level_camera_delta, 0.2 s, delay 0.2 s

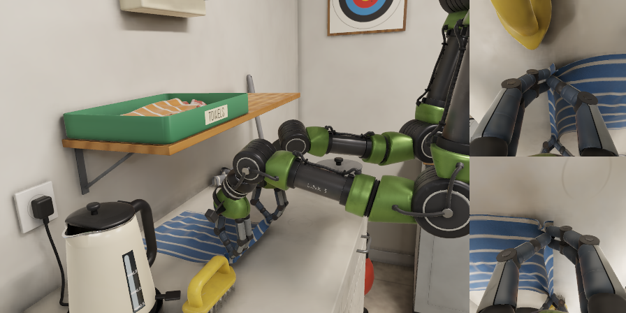R 72 437 968, -1 100 1, 89 1 -45, 0, tips 0 -4 140, 12 7 143, -12 6 143. L -25 436 788, -1 100 0, -77 -1 64, 0, tips 0 7 144, 12 -4 146, -12 -2 146. Base. Camera 482, -1 26 96, 100 5 0

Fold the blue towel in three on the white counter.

R513480493502500502500t500515492i500485493m500485493 L513480493501503503500t500474483i500521488m500521487 B500500500
